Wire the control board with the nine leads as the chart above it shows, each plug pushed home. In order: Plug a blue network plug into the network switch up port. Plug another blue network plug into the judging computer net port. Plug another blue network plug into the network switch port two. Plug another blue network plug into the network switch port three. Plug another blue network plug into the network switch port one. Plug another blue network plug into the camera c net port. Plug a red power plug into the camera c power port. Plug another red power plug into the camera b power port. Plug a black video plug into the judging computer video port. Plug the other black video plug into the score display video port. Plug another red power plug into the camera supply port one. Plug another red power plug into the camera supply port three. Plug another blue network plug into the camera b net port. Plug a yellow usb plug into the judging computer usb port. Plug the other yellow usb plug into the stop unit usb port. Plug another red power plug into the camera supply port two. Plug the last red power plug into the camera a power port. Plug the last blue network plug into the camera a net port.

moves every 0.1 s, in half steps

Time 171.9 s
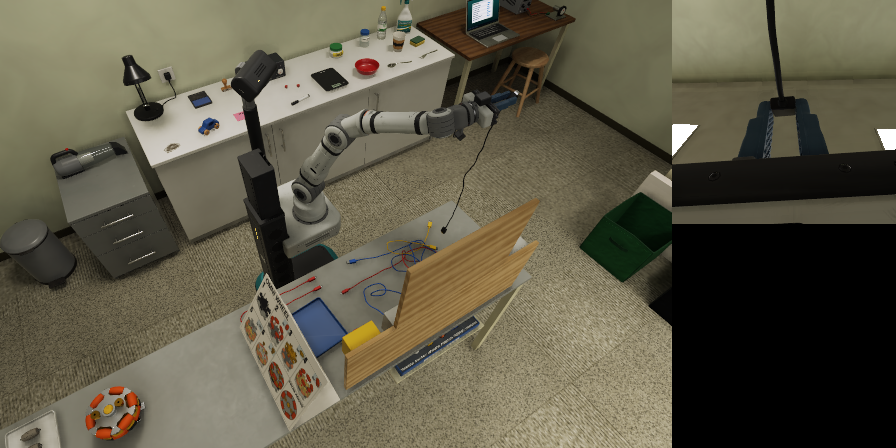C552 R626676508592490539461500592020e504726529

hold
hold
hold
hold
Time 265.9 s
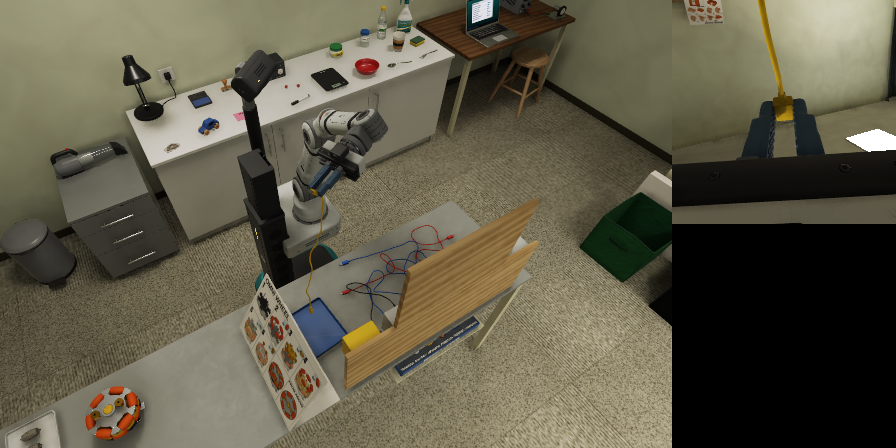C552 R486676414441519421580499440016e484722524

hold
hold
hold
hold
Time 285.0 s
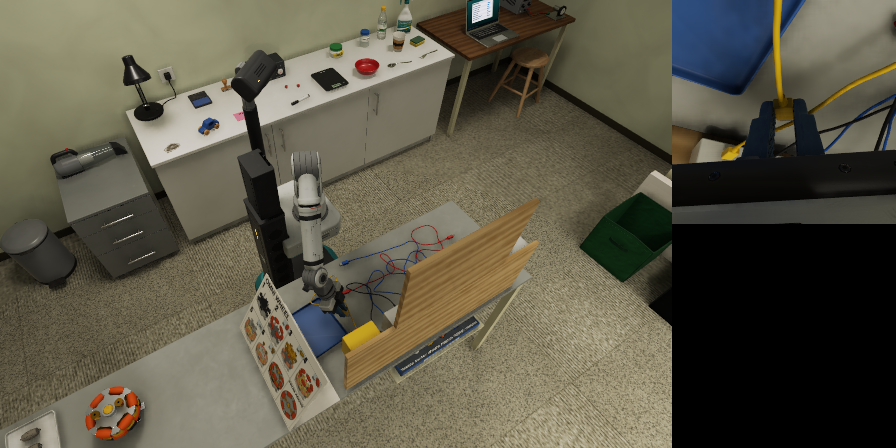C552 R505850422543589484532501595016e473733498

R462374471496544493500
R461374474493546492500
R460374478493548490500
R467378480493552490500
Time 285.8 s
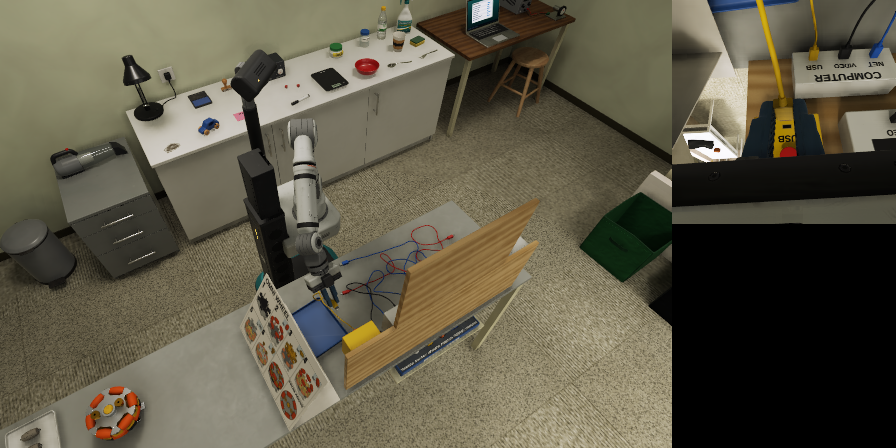C552 R499812408532582452583500555016e472722519

R561534415500508500500
R543524435
R531520451
R517512474
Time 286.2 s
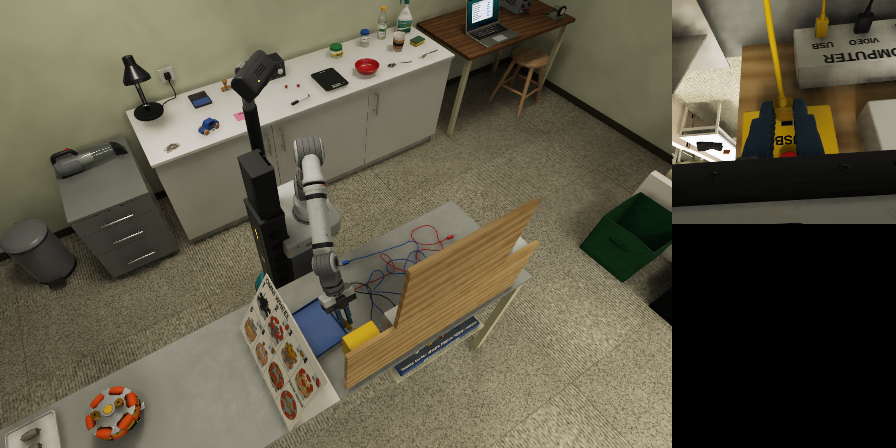C552 R509817394530582451585500552016e476729505

hold
hold
hold
hold
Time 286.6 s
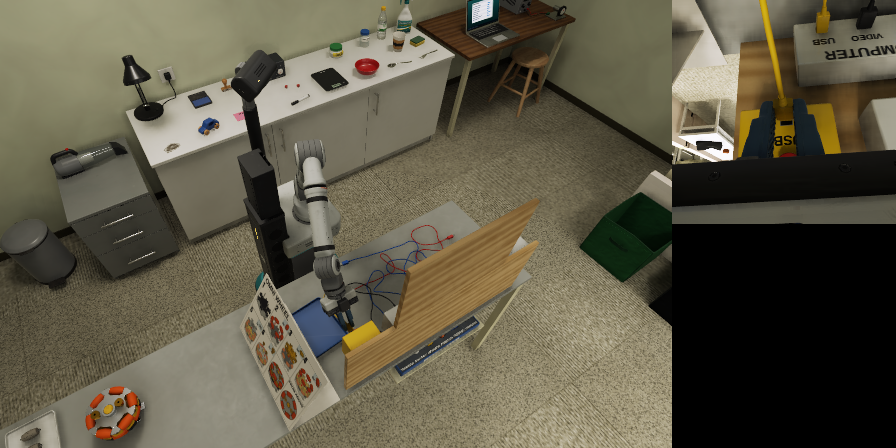C552 R509818393530582451585500552016e477729504

R505504494
R507508488498498501500
R510510485
R508508485
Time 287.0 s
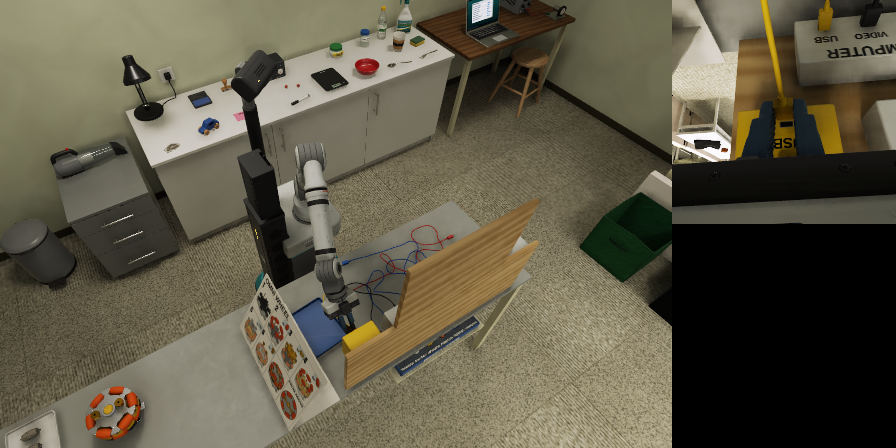C552 R511819391530582451585501553016e477730502

R509502489
R507500490
R506500492
R504500493
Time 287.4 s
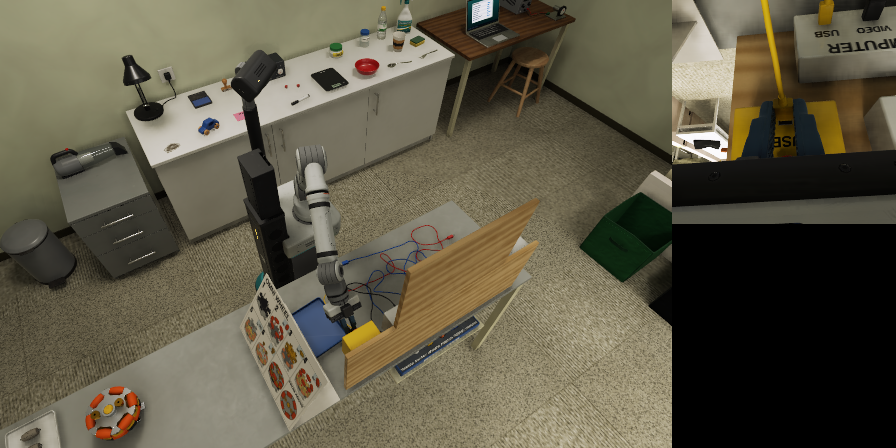C552 R512820388530582451585500553016e478732500

R506500492
R506498492
R505500490
R505502490
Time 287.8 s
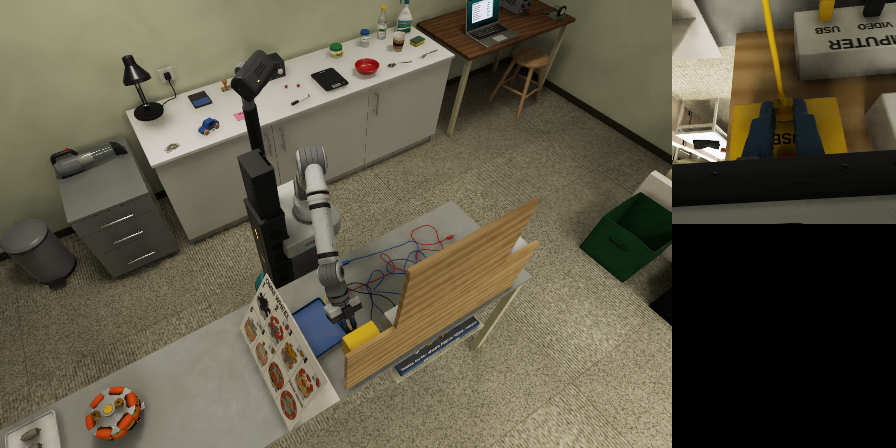C552 R513819387530582451585500553016e479732499

R506502492
hold
hold
R506502492
R507502490
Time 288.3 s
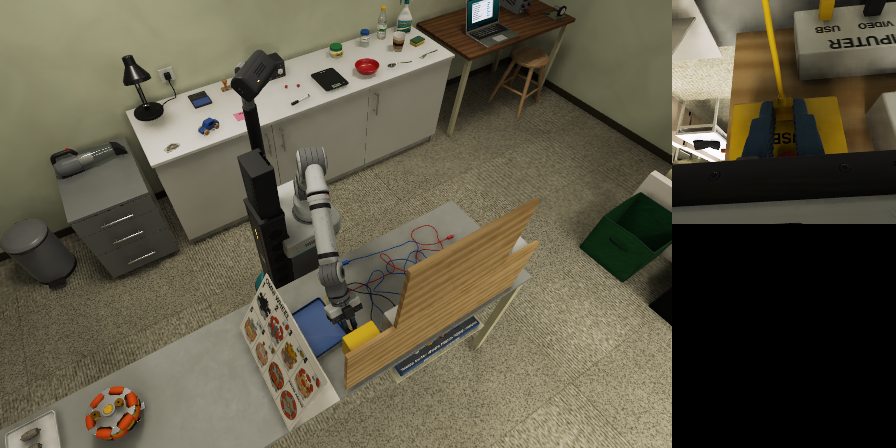C552 R513819387530582451585501553016e479733498

R509502487
R510502485
R510502485
R507502490
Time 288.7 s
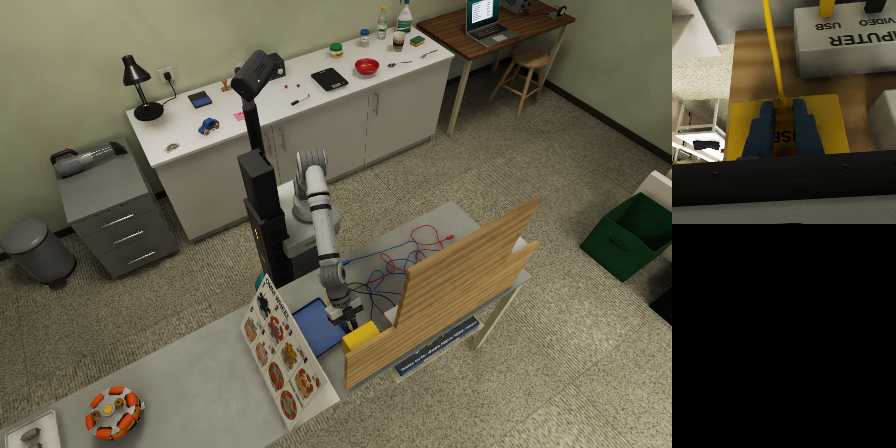C552 R513819386530582451585500553016e479733497

hold
hold
R505502494
R502502499
R500502500
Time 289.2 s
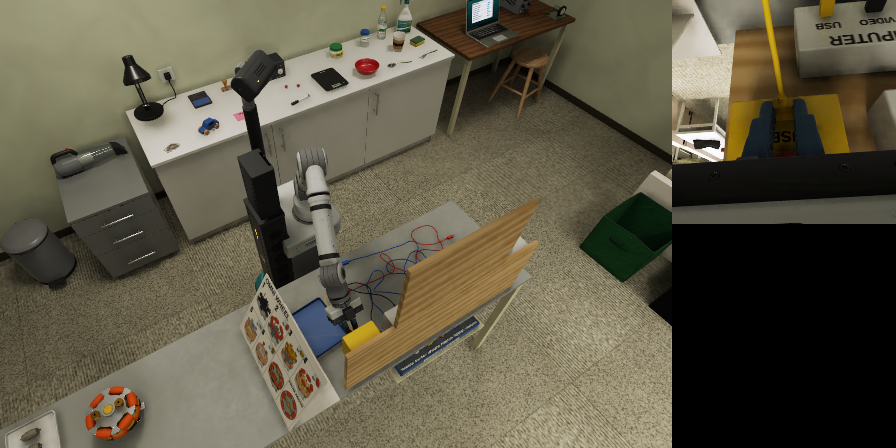C552 R513819386530582451585501553016e479733498

R499502502
hold
hold
hold
R500500500502500499514
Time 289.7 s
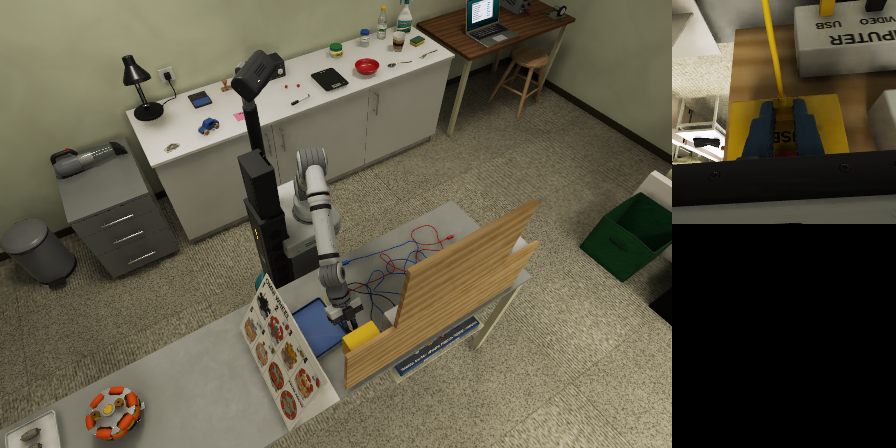C552 R513819386530581450585501553016e479733498

hold
hold
hold
R499498504
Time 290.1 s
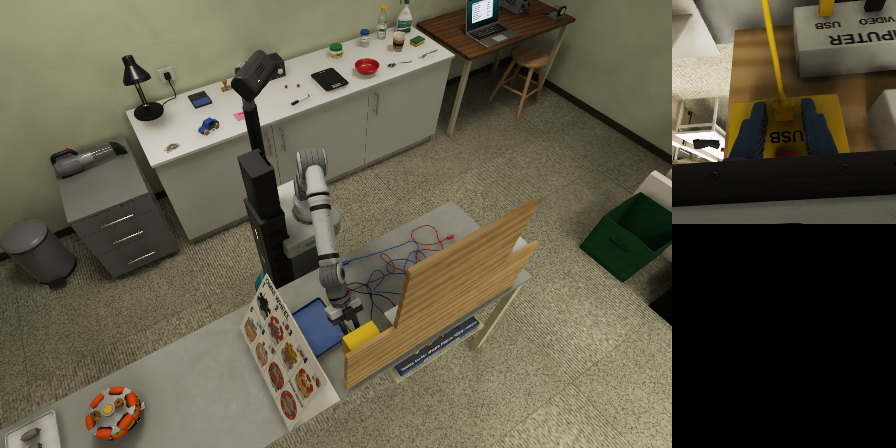C552 R513819386531582451585500553030e479733498

R489486520
R476472540500500500495
R460464570504504499500
R450470594510510499500
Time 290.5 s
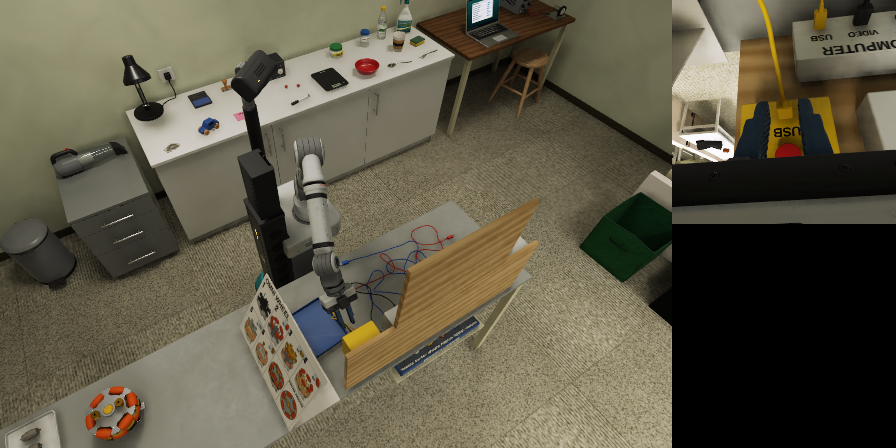C552 R508814396530582452586499551025e476728506

R454494614526524496500
R461520624541540496500
R473540622548552499500
R480546616547558503500
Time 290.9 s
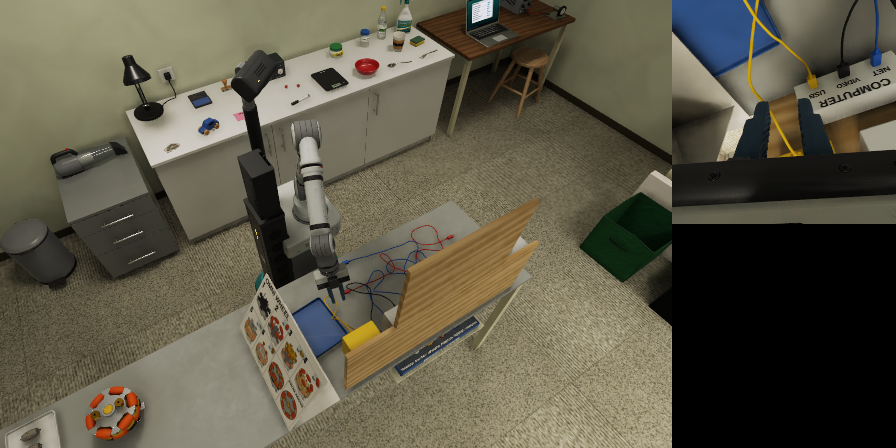C552 R500818420520592467597487523025e474722520

R485548606540562509500
R486546596534564515500
R488542587525564520500
R485536577517562524500
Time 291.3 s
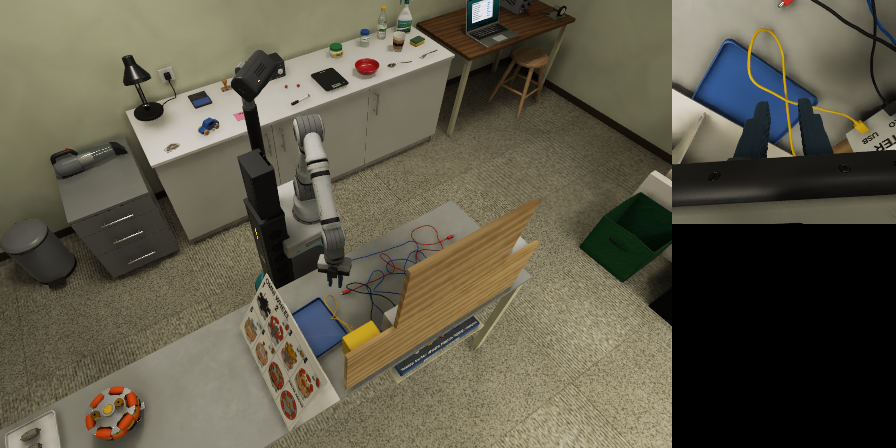C552 R498828440499598483597497477025e476720525

R485530569510562526500
R483526561502560527500
R484522553491560528500
R486520544484558530500
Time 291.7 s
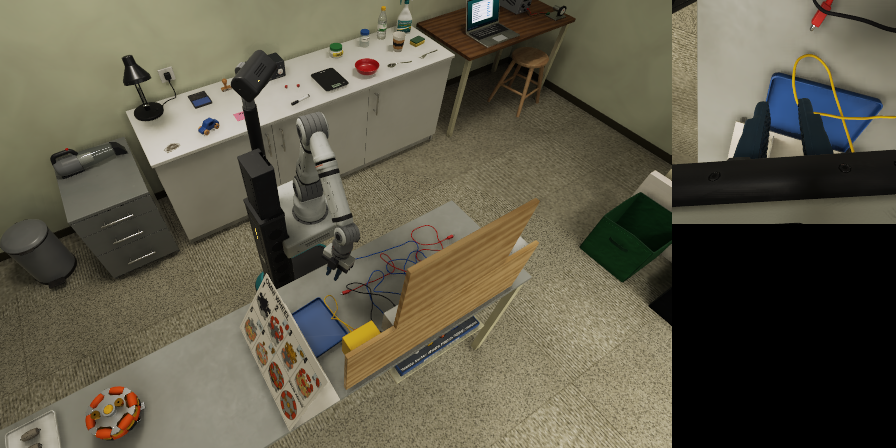C552 R494833451474596487578513439025e479720527

R494520535477556528500
R500524527472552525500
R516536512464546521500
R531552499463538517500
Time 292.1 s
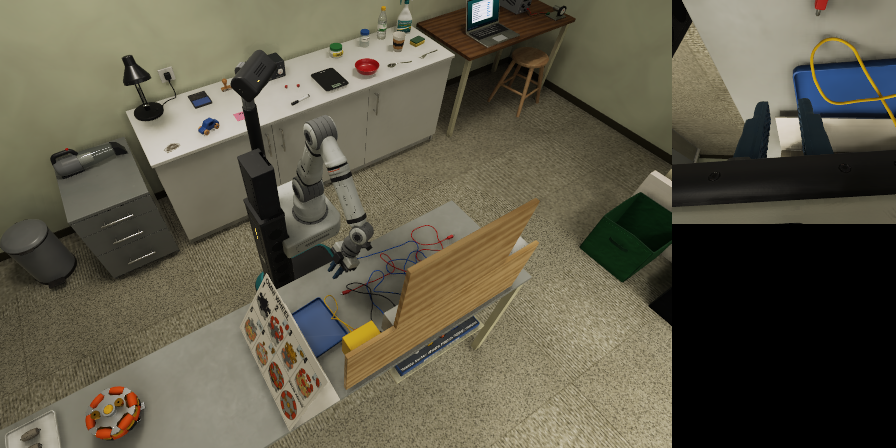C552 R496839455453586480550507414025e486722524

R542570486472526512500
R544578479485514506500
R538570480
R526550488
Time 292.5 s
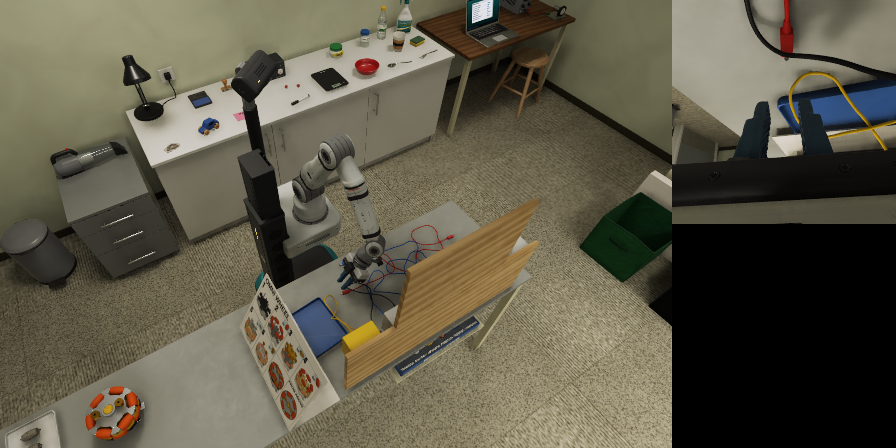C552 R504853452447582476542501409025e499731511

R513526494499500498500
hold
hold
hold
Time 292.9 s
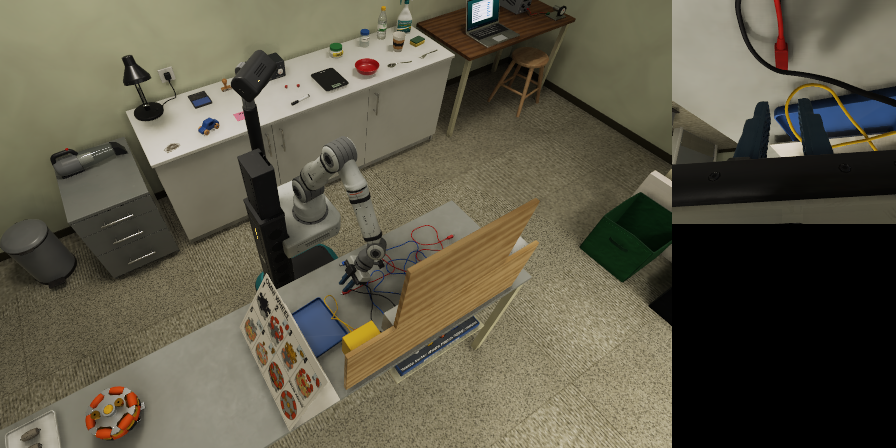C552 R505855451448582476542500409025e502733509

R500516500500506500500
R502534501500510500500
R505544503500510500500
R509540503500508500500
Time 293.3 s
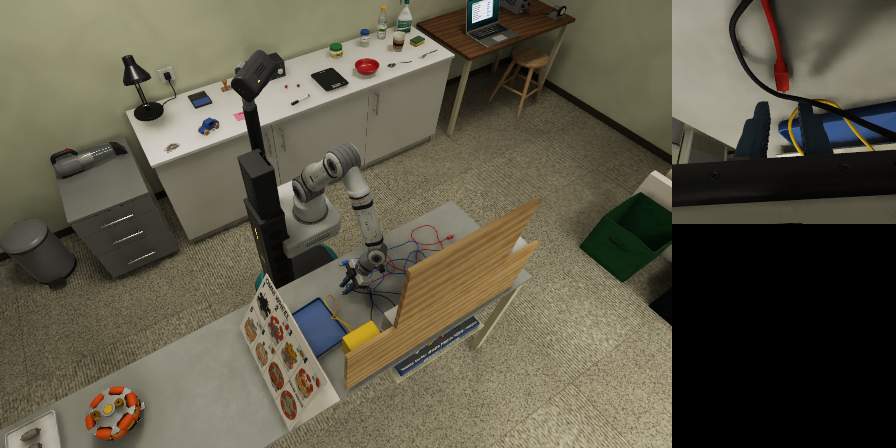C552 R505862452446582479536500407025e505736505

R512534507
R517528508
R512514505
hold
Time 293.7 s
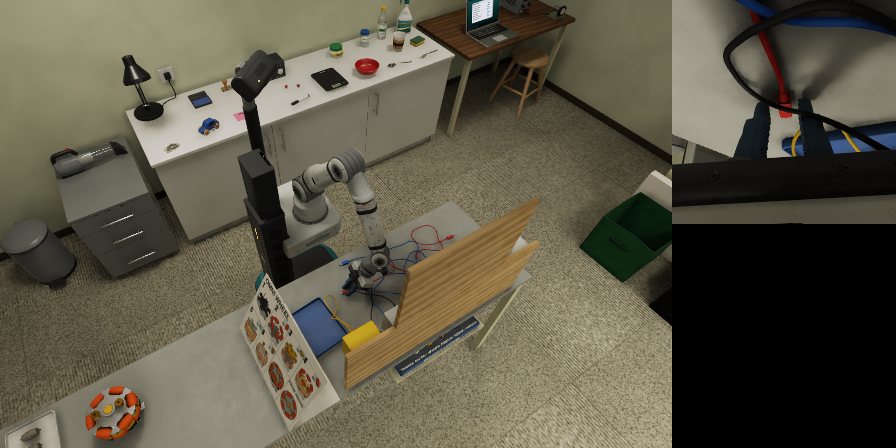C552 R508866453446582480535500406025e509739502

hold
R500500500
hold
R500504500
R502508501500498500475
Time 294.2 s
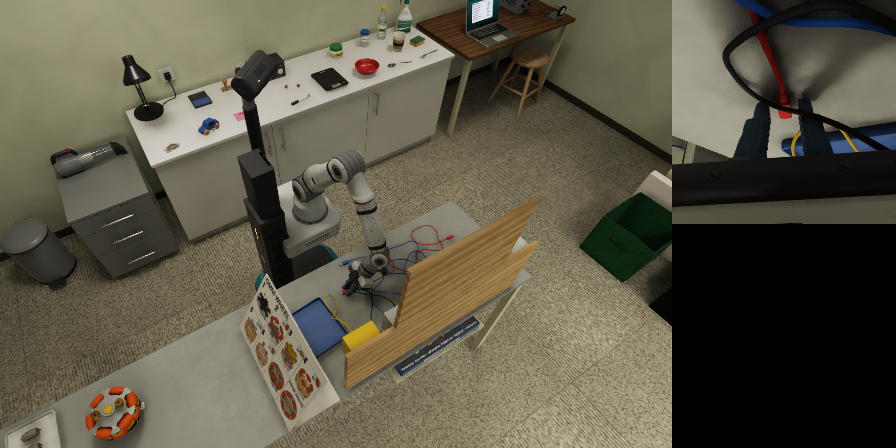C552 R508867453446582480535500406025e509740502

hold
R500504500
hold
hold
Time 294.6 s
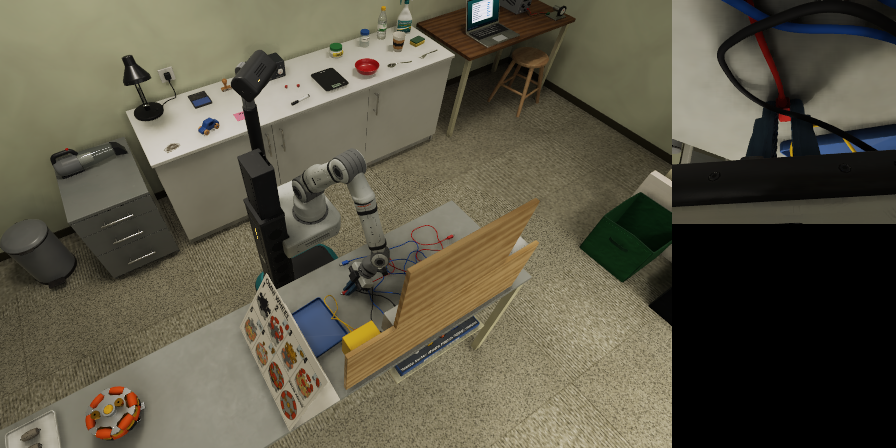C552 R508867453446582479536500407011e509740502

hold
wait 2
R482488524500498500500
R464474548500496500500
R460460568500492500500
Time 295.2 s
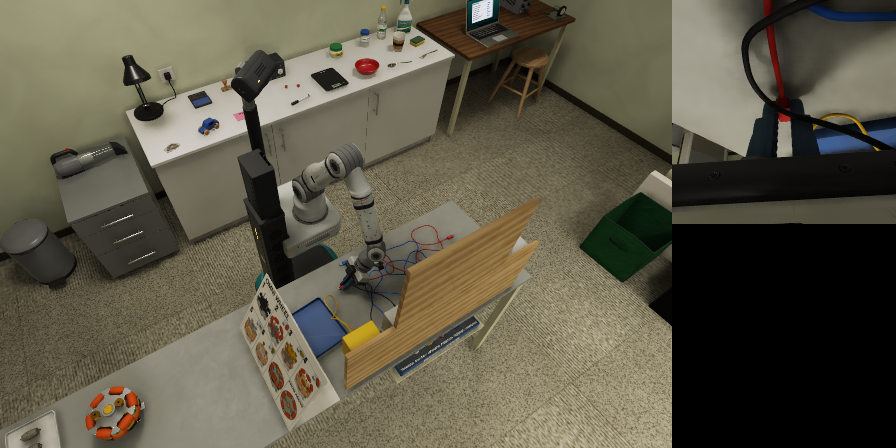C552 R504864459447582478538500408011e507737506

R468454574500490500500
R483446576501484502500
R496438572500476500500
R513432567502470499500
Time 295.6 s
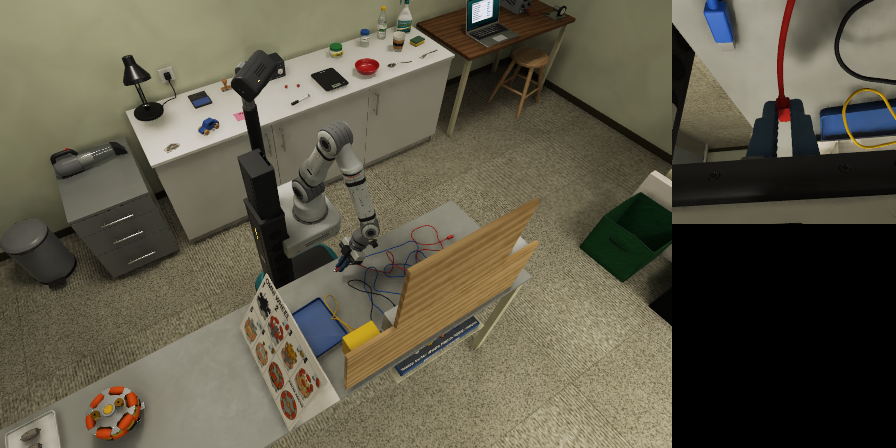C552 R501853474451582470551499414011e498726522

R526430561502466499500
R541430553501462502500
R551432547501460502500
R557432546500458500500
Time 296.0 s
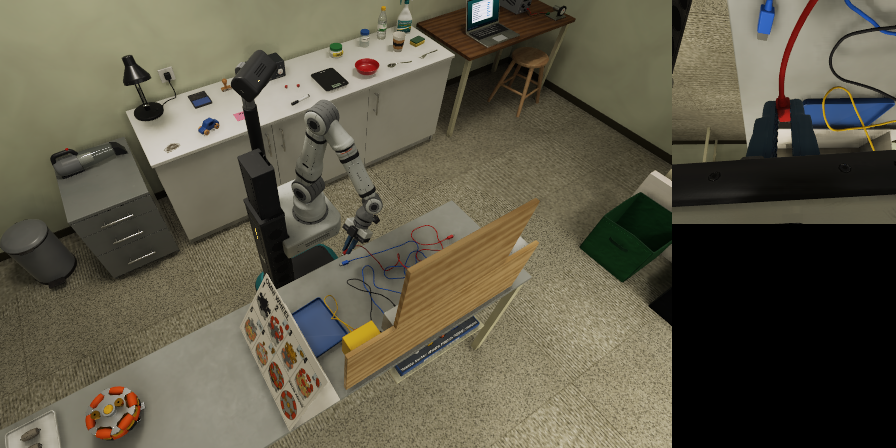C552 R510839485460581458572500431011e486719540

R559434545500458500500
R552438543502462499500
R545446539502466501500
R526466526502478499500
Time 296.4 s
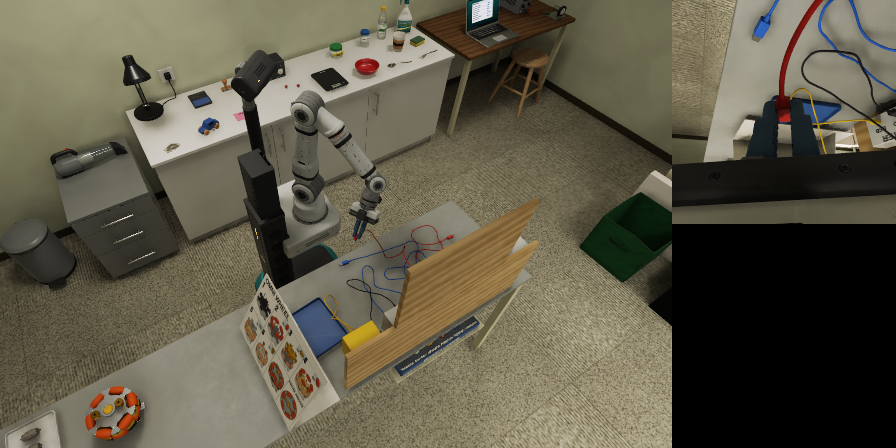C552 R519827493472582450587500451011e474717550

hold
hold
hold
hold
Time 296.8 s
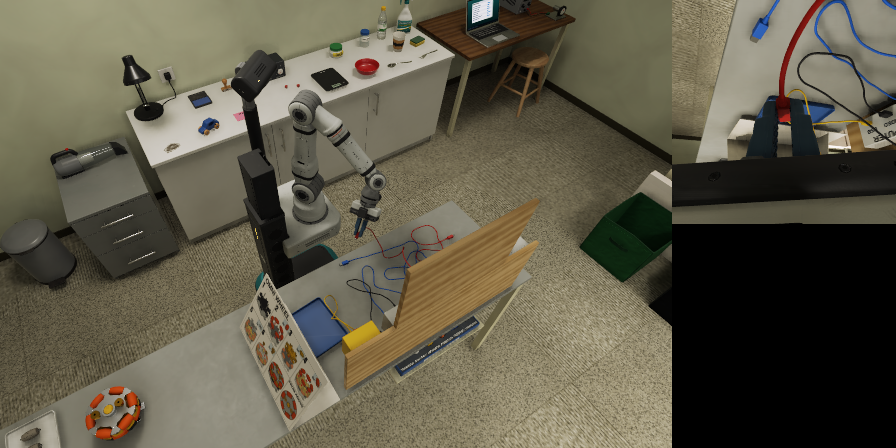C552 R520826494473582450588500453011e472716551

hold
R502500499
hold
hold
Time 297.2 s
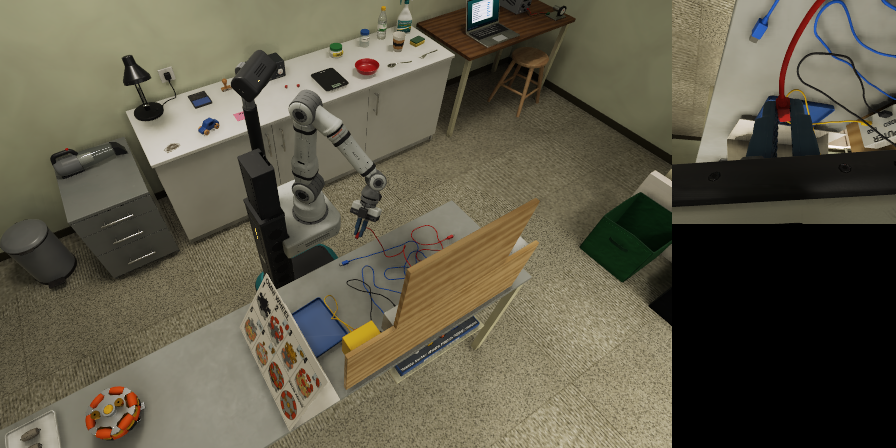C552 R520826494473582450588500453011e472716551

hold
R531492507500486500500
R566484518500472500500
R599474533500458500500
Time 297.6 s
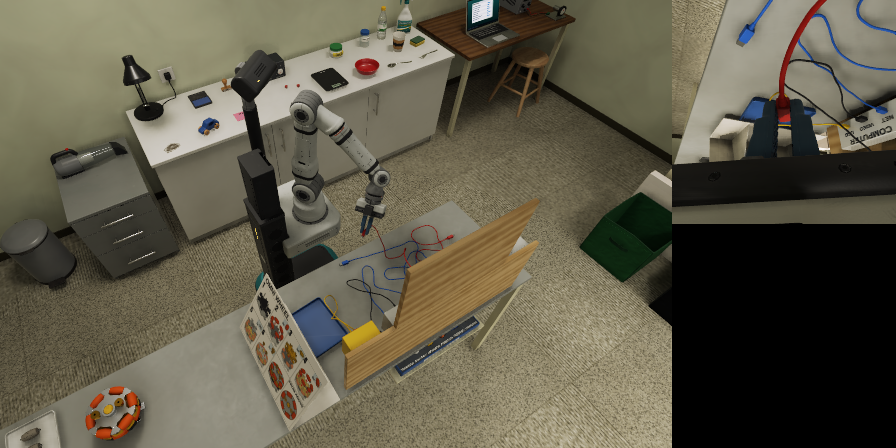C552 R529824496479582446593500464011e473716550

R615470543502448499500
R621466556502444499500
R619466563502444499500
R621468564499446498500
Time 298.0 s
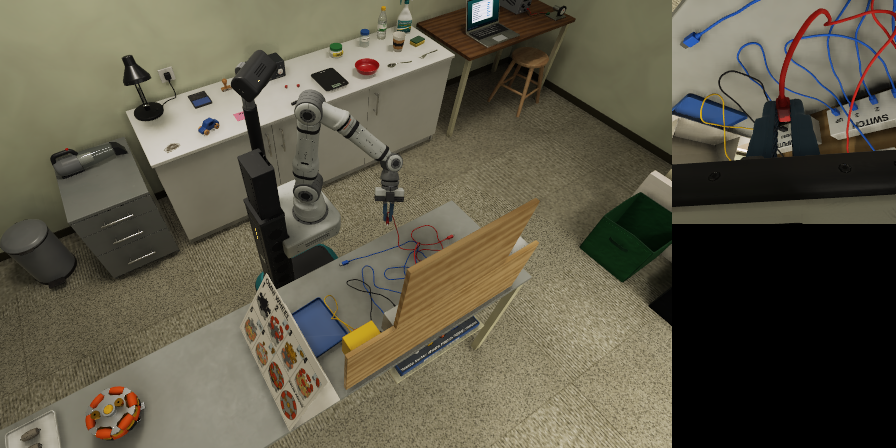C552 R553817508500582443600501502011e476717551

R623472558499450498500
R629482535502458499500
R635494512502466499500
R636504489502470499500
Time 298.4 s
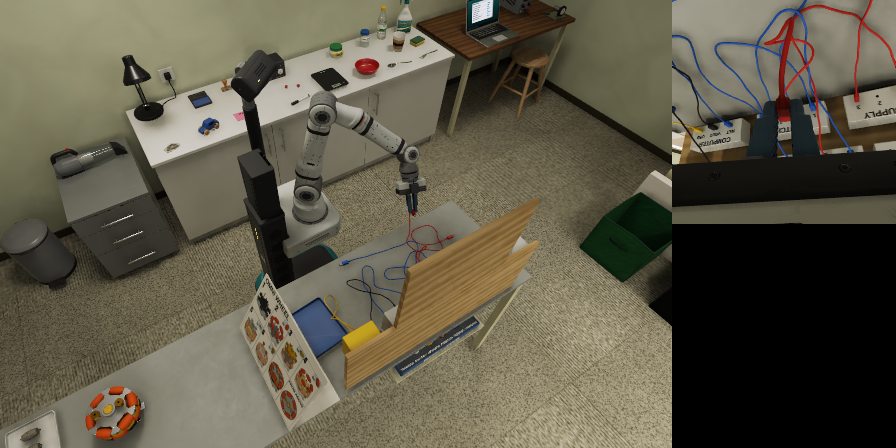C552 R579814514516582446596501529011e487718551

R636512479502474499500
R633516471501474498500
R632522465499476496500
R627530456499478496500
